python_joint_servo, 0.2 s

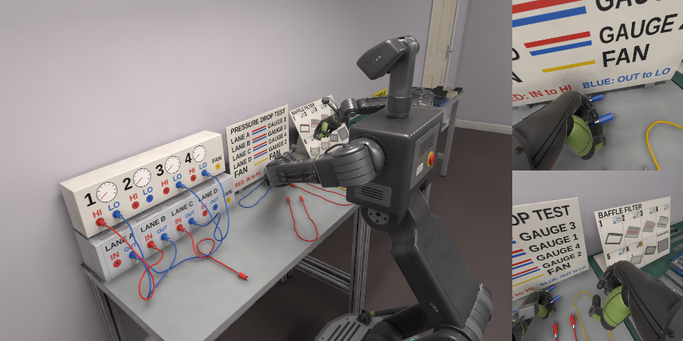R joints 85 79 -87 125 50 -62 114, 491 -305 189, 35 47 -81, 71 -69 -9, 4, tips 17 33 107, 18 61 108, 6 43 74, -10 40 66, -22 39 59. L joints 68 -8 -94 49 33 -46 103, 607 -163 -4, 10 -45 -89, -98 -21 0, 3, tips 18 -33 106, 18 -60 108, 7 -43 74, -10 -40 66, -21 -39 60. Torso joints 425. Base. Camera -333 972 738, 62 -66 -42, -74 -66 -6
right.servo_j([1.475, 1.375, -1.516, 2.182, 0.869, -1.080, 1.992])
right.gripper.move(0.004)
right.move_thumb(0.017, 0.033, 0.107)
right.move_index(0.018, 0.061, 0.108)
right.move_middle(0.006, 0.043, 0.074)
right.move_ring(-0.010, 0.040, 0.066)
right.move_little(-0.022, 0.039, 0.059)
left.servo_j([1.183, -0.146, -1.647, 0.860, 0.580, -0.803, 1.797])
left.gripper.move(0.003)
left.move_thumb(0.018, -0.033, 0.106)
left.move_index(0.018, -0.060, 0.108)
left.move_middle(0.007, -0.043, 0.074)
left.move_ring(-0.010, -0.040, 0.066)
left.move_little(-0.021, -0.039, 0.060)
torso.move(0.425)
base.move(0.000, 0.000, 0.000)

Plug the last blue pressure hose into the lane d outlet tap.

right.servo_j([1.475, 1.374, -1.516, 2.181, 0.869, -1.080, 1.991])
right.move_middle(0.006, 0.043, 0.075)
right.move_little(-0.021, 0.039, 0.059)
left.servo_j([1.179, -0.151, -1.649, 0.853, 0.578, -0.802, 1.798])
left.gripper.move(0.000)
left.move_thumb(0.017, -0.038, 0.106)
left.move_index(0.018, -0.056, 0.108)
left.move_middle(0.006, -0.044, 0.074)
left.move_little(-0.021, -0.039, 0.059)
